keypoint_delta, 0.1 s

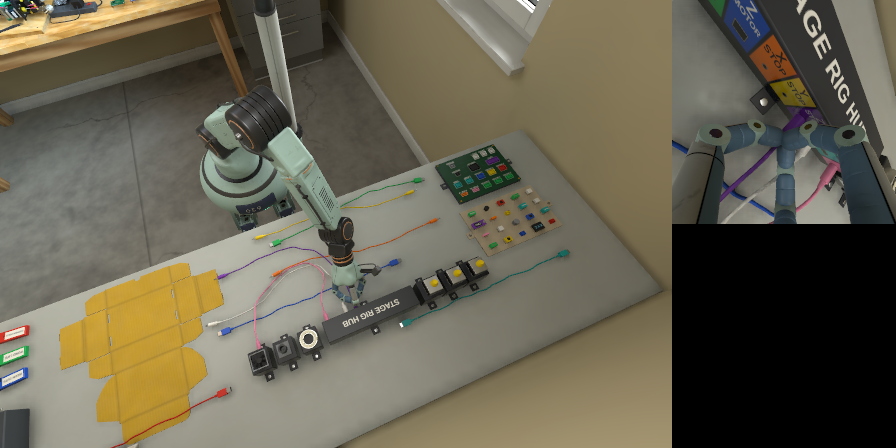R 10 984 221, 18 79 -58, -70 -32 -64, 0, tips 0 -9 133, 5 3 130, -7 6 135. Base. Camera 1019, -4 90 44, 100 4 0

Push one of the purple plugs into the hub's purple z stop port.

R500500501503501502496499496t500512489i489494489m517488482 B500500500
